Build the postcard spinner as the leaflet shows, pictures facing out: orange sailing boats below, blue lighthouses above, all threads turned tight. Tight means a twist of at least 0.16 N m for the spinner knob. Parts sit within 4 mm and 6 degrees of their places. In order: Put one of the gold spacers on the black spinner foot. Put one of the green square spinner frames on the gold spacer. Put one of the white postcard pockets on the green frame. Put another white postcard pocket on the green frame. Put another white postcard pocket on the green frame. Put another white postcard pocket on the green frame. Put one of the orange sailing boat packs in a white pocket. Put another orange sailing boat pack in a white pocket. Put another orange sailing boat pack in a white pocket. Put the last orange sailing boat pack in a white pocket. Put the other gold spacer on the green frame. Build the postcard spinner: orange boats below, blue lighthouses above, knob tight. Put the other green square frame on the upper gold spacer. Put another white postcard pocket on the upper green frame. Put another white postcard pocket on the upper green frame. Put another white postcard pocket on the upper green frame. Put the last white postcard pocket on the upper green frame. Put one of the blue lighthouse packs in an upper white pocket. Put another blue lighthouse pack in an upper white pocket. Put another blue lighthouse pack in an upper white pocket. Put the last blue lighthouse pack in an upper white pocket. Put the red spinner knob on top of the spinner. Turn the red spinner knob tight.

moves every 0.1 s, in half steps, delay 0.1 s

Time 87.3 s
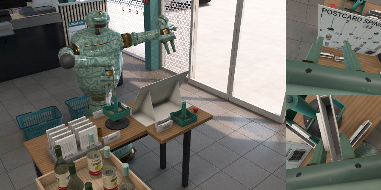C527 R440712658501592461400500499026e387643640 L546660714529588463421500439042e541647796

R466494380498418499500
R470512404498430499500
R479532433498446499500
R493546463500468500500
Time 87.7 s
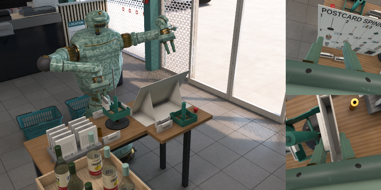C527 R433713635522592466415501448026e355645639 L546660714529588463421500439042e541647796

R501546489500488500500
R502530501
hold
R499500502500500500500
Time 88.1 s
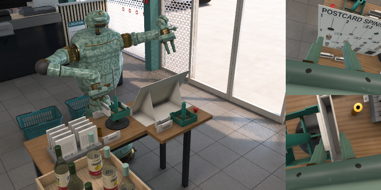C527 R433721633525592468420501440026e351651639 L546660714529588463421500439042e541647796

hold
hold
R506504505
R511510510499498502500
R509520509
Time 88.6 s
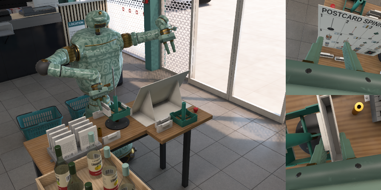C527 R434722633525592469420501439026e352651639 L546660714529588463421500439042e541647796

R506528507
R503530504
R501530503
R499528502
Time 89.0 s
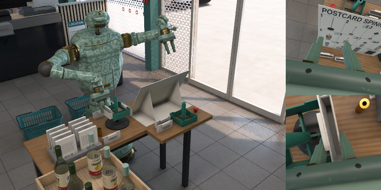C527 R435728634524592468421500439026e355653638 L546660714529588463421500439042e541647796

R499526502
R499522502
R499520502
R500512500
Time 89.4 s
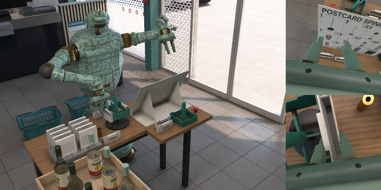C527 R435733634524592468421500439026e356657638 L546660714529588463421500439042e541647796

hold
hold
R499498502500500500514 L497520507500516500500
R499496502 L491546514502532501503
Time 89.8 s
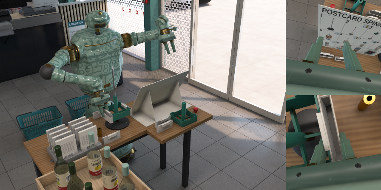C527 R435734634524592468421500439027e357658638 L546660714529588462420500440042e541647796

R499478502 L487576523503552504500
R497456501 L484598530503570504500
R496440498e489464504 L481614535504582502500
R494432495 L478620538504584502500
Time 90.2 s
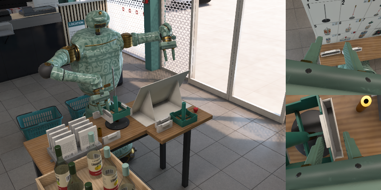C527 R435729634524592468421500439040e355655638 L544678719510589456402500478045e540655808

R475424477498500499500 L479622541504586502500
R455418459 L479622541502586501500
R436412443498500499500 L480620543503586499500
R427408435498500499500 L482620543503584499500
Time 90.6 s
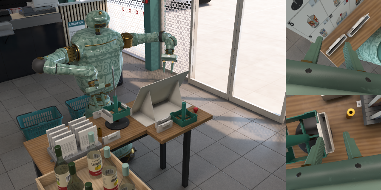C527 R428712628525591468421500439040e347648640 L539704727483591461408500540045e536661819

R424408431496502498500 L486614535503570499500
R423408429 L489604528501552498500
R422408430497500501500 L492582516501528498500
R422406430496500500500 L497558507501510498500
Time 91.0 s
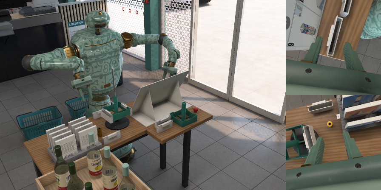C527 R412693614527590466421500439040e329646648 L537728734469591473435500576045e536666818

R422406430 L499530502
R422406430498502499500 L499510502
R424410431496502498500
R429414436e496478509
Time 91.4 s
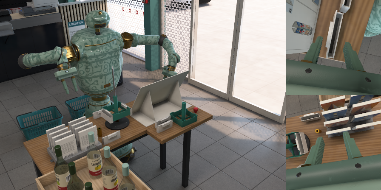C527 R396673600528589464421500439040e322646653 L537734734469591474436500577045e537668817

R442432449
R460450463497500501500
R478474481
hold
